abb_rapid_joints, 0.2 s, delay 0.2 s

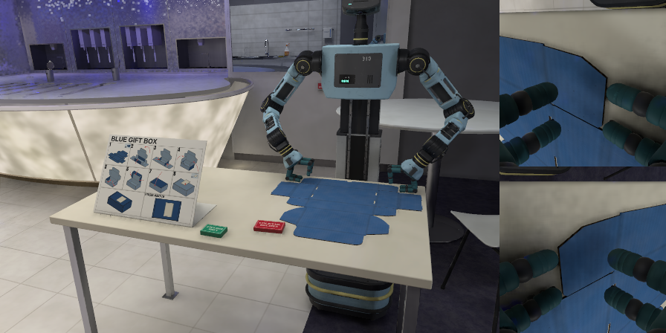R joints -14 41 -16 107 70 -67 -76, 323 -171 11, 1 60 -80, 1 80 60, 36, tips 19 -26 110, 19 26 111, -19 26 111, -19 -26 110. L joints -12 42 -17 105 72 -68 -79, 329 184 10, -1 -60 -80, 1 80 -60, 35, tips 19 25 110, 19 -26 111, -19 -26 111, -19 25 110. Torso joints 768. Base. Camera 1901 187 612, -88 -35 -32, -35 94 -4
T_ROB_R: MoveAbsJ [-14.1,40.9,-16.5,107.5,69.5,-67.1,-76.2], vmax, fine, tool0;
T_ROB_R: g_MoveTo 35.9;
T_ROB_R: Set_thumb [18.6,-25.7,110.3];
T_ROB_R: Set_index [18.6,26.4,110.8];
T_ROB_R: Set_middle [-18.6,26.2,110.9];
T_ROB_R: Set_ring [-18.6,-25.7,110.4];
T_ROB_L: MoveAbsJ [-12.1,42.4,-16.8,105.0,72.2,-67.9,-78.7], vmax, fine, tool0;
T_ROB_L: g_MoveTo 35.3;
T_ROB_L: Set_thumb [18.6,25.2,109.9];
T_ROB_L: Set_index [18.6,-26.3,110.6];
T_ROB_L: Set_middle [-18.6,-26.3,110.6];
T_ROB_L: Set_ring [-18.6,25.2,109.9];
Set_torso [768.2];
Set_base [0.0,0.0,0.0];

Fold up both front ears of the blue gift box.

T_ROB_R: MoveAbsJ [-13.4,40.2,-17.5,108.8,68.2,-67.4,-74.0], vmax, fine, tool0;
T_ROB_R: g_MoveTo 36.7;
T_ROB_R: Set_thumb [18.5,-27.4,111.2];
T_ROB_R: Set_index [18.6,26.7,110.9];
T_ROB_R: Set_middle [-18.6,25.9,111.2];
T_ROB_R: Set_ring [-18.6,-27.4,111.2];
T_ROB_L: MoveAbsJ [-11.6,41.7,-17.8,106.3,71.1,-68.0,-76.8], vmax, fine, tool0;
T_ROB_L: g_MoveTo 38.3;
T_ROB_L: Set_thumb [18.6,28.1,111.8];
T_ROB_L: Set_index [18.6,-26.0,110.2];
T_ROB_L: Set_middle [-18.6,-26.0,110.2];
T_ROB_L: Set_ring [-18.6,28.6,112.3];
Set_base [0.0,0.1,0.0];
